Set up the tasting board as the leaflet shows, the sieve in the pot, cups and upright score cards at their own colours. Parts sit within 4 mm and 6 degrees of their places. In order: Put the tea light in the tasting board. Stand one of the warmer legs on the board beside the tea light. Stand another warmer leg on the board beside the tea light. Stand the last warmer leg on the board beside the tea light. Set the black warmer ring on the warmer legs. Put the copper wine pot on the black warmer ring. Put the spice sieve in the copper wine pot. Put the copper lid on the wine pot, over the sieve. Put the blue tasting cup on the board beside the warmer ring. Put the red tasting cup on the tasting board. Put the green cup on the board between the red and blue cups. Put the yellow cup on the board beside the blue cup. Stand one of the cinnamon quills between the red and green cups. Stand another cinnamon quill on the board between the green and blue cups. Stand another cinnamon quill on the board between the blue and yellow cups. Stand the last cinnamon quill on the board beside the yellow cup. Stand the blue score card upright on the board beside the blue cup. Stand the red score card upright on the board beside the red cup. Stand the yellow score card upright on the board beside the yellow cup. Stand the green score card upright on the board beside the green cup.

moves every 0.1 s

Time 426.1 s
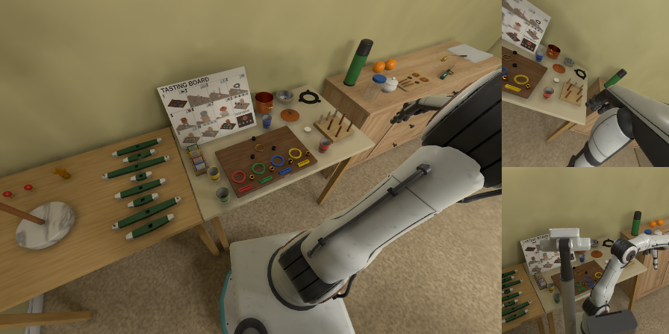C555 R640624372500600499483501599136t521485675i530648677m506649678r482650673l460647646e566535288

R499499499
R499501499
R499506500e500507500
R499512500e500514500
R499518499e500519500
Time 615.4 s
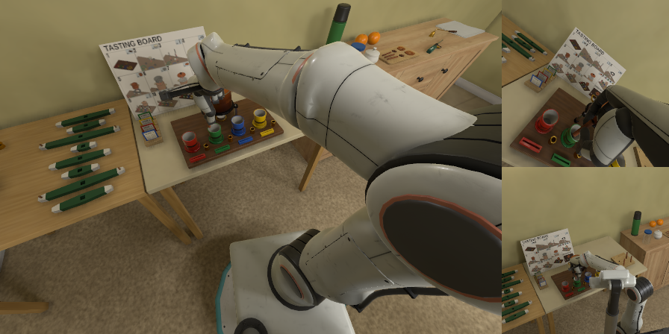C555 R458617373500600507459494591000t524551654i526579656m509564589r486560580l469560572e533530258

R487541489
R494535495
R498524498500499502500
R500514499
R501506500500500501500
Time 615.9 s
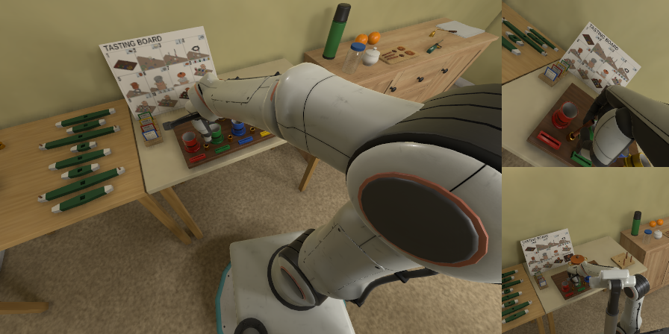C555 R454633370499600506455494589000t524551654i526579656m509564589r486560580l469560572e530530262

hold
hold
hold
R501500499500500501500
R502501500499500502500
R502503500
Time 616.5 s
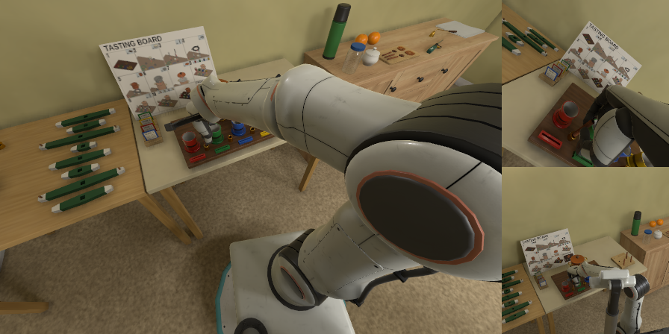C555 R454634370497600505456494589000t524551654i526579656m509564589r486560580l469560572e530530262

R501504500500500501500
R501505499
R501505499
R501505499
R500505500
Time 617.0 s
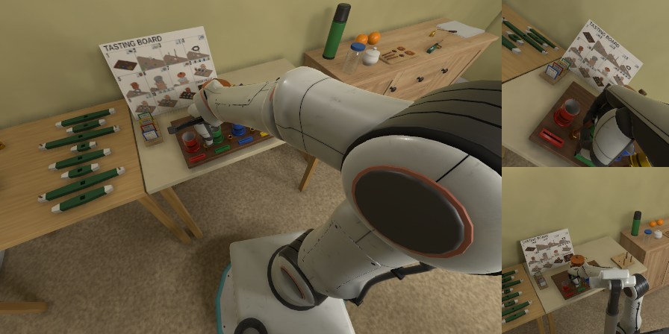C555 R455637370496600505456494589000t524551654i526579656m509564589r486560580l469560572e530530263

R500505500
R501505500
R501505499
R501505499
R501504500
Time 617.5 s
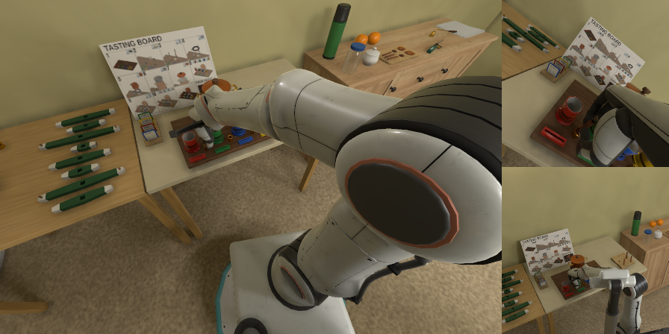C555 R454640370496600505456494589000t524551654i526579656m509564589r486560580l469560572e529530264

R501503500
R501499500
hold
hold
hold
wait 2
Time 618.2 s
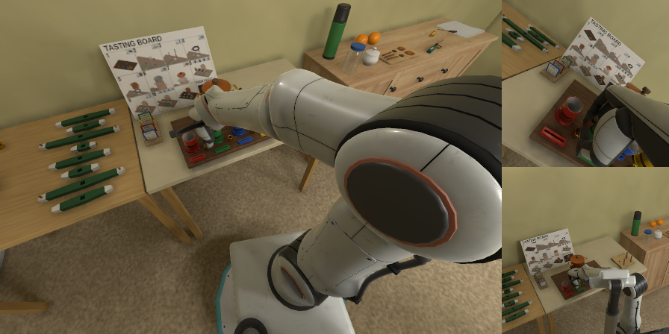C555 R454640370496600505456494589000t524551654i526579656m509564589r486560580l469560572e529530264

Rt502504499m500500499r499501499
Rt500502499i500498499m500500499r500501500
Rt499500500i500501500m500500501r500499500
Rt500499500m500500501r500499500
Rt500498500i500502500
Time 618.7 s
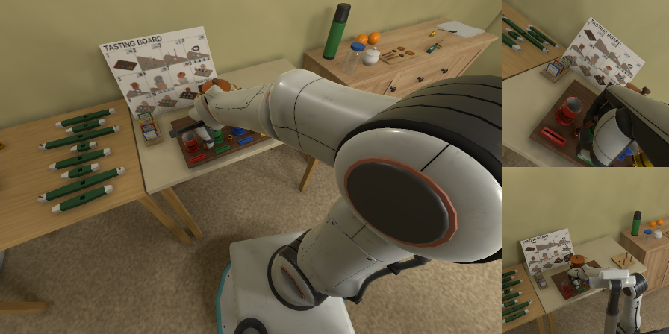C555 R454640370496600505456494589001t524550654i526581656m509564590r486560579l469560572e529530264

Rt500497500i500502500
Rt500496500i499504500
Rt500496500i499506500m500498507r500497504l501498505
Ri499505500m500497510r500498509l500498504
Rm500498510r500499507l501497508
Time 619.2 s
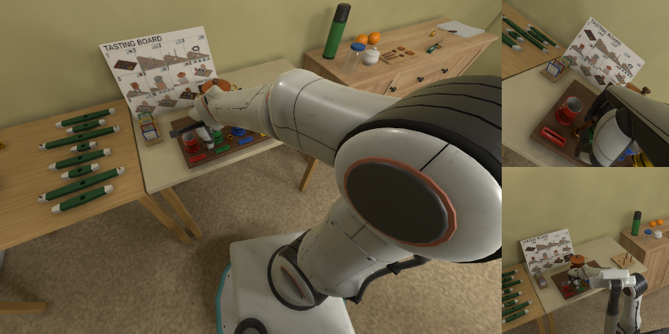C555 R454640370496600505456494589008t524545654i525587656m509562596r486557584l469558576e529530264

Ri500501500m500500507r500500504l500499505
R501492499m500500503r500500503l500500504
R501481499m500500503r500500503l501500502
R504467502m500501503r500500503l501500502
R508457504t501499501i500501500r500500503l501500502
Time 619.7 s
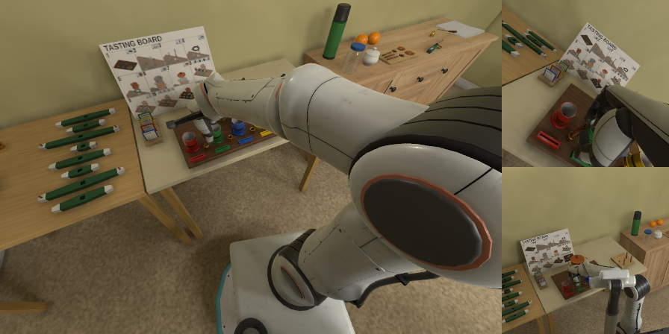C555 R455630371496600506456493589009t524545654i525589657m509561605r486557591l470556583e531530261

R517454510r500500503l500500502
R528458516l500499502
R537470522
R543484526499500499500
R547496528
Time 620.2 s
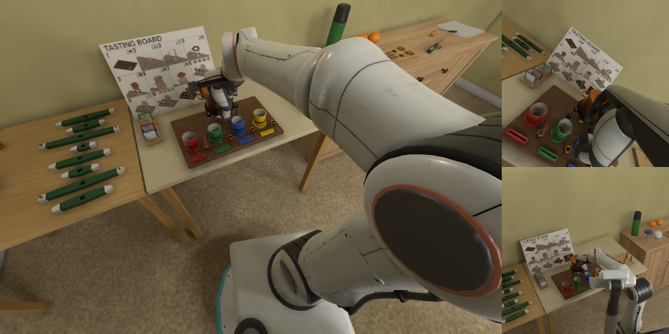C555 R473614382496600505455494589011t525544655i525590657m509562605r486557594l469555585e532530257

R548503528
R548506528
R547507527
R548508527
R548508528
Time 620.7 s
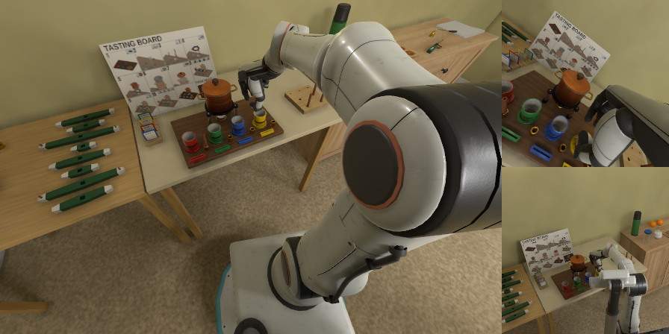C555 R499618397496600504455495589011t525544655i525590657m509562605r486557594l469555585e530530266

R547508528500500499500
R546507527
R546507527500501499500
R547507527
R547508527
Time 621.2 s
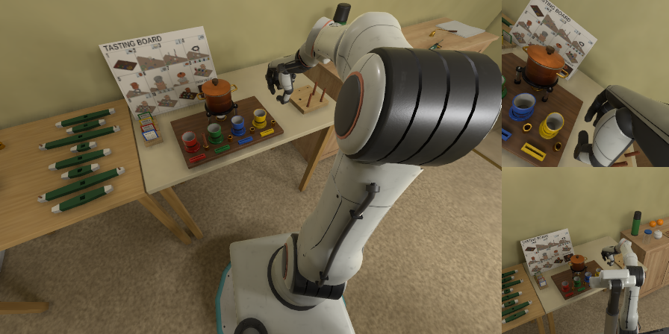C555 R522621411497600503456496589011t525544655i525590657m509562605r486557594l469555585e532533282

R547507527
R547507527500500498500
R546507527
R546507527
R546507527
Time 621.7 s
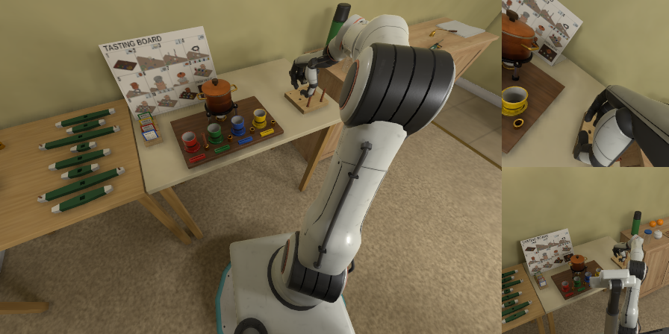C555 R550626428498600502455497589011t525544655i525590657m509562605r486557594l469555585e541540300

R542508525
R536510521
R524511513501501499500
R510512505
R502508501
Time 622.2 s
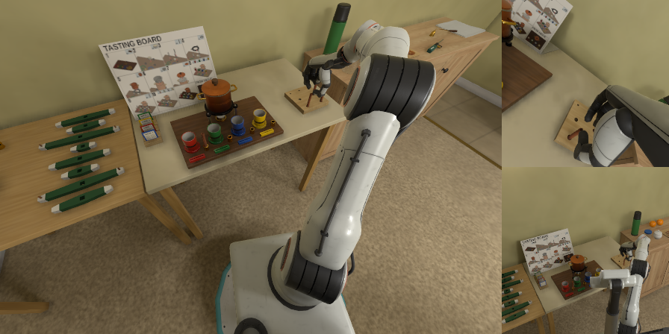C555 R564632436498600502456497590011t525544655i525590657m509562605r486557594l469555585e549549312

R500504500
hold
R499500499
hold
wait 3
R499499498
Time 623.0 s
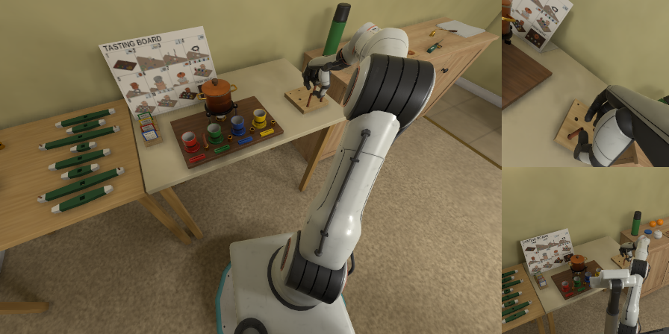C555 R564634436498600503456497590011t525544655i525590657m509562605r486557594l469555585e549549312

hold
R499498499
hold
hold
R500507498
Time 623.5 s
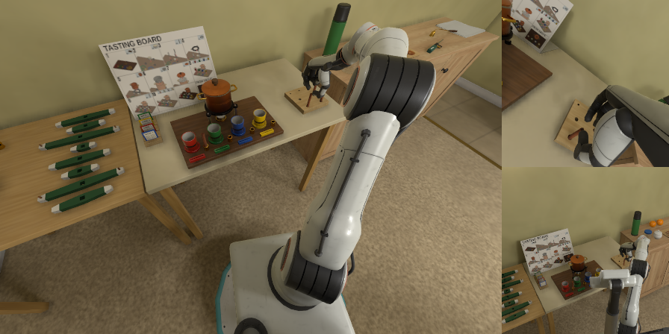C555 R563633436498600503456497590011t525544655i525590657m509562605r486557594l469555585e549548312

R500515498
R500520499
R500519499
R500515499
R500508499501500500500
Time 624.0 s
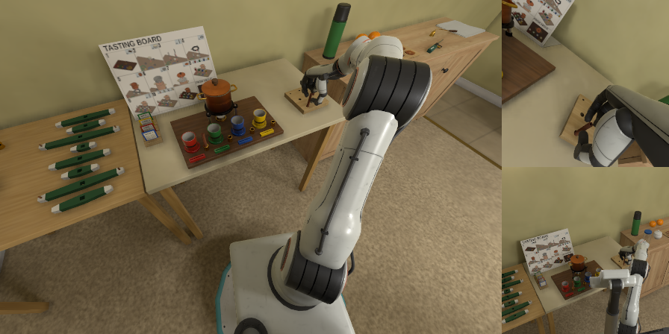C555 R563643436498600502456497590011t525544655i525590657m509562605r486557594l469555585e549550314

R500503499
R499501498
hold
R500499499
hold
Rt499506500i500495500
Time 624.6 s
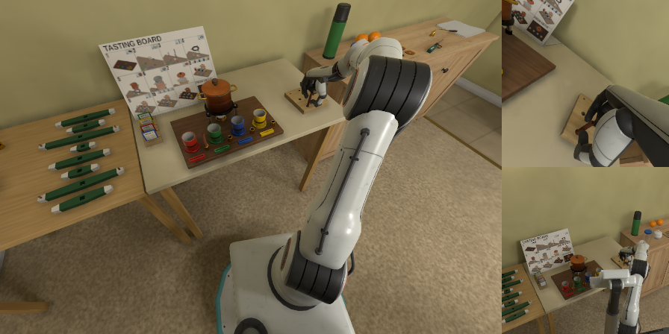C555 R564644436498600503456496590010t525544655i525589657m509562605r486557594l469555585e549550314

hold
Rt500505500i500495500
Ri501495500
Rt501502500i501495500
Rt500503500i500495500
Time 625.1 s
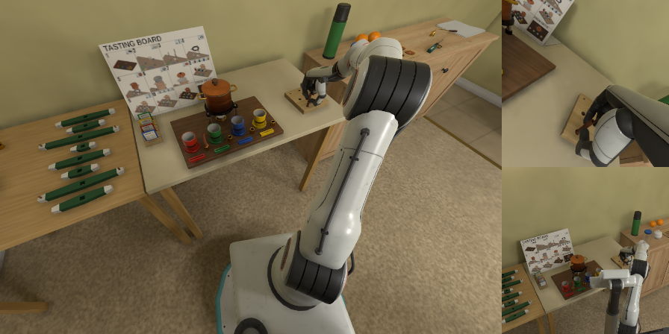C555 R564644436498600503456496590000t525550655i526582657m509562605r486557594l469555585e549550314

Rt500499500i500498500
Rt500501498i500498498m500500499r500500499l501500499
Rt501503497i501496497m500500496r500501496l501501497
Rt501506497i501495497m500499495r500500496l501501496
Rm500500495r500500496l501501496
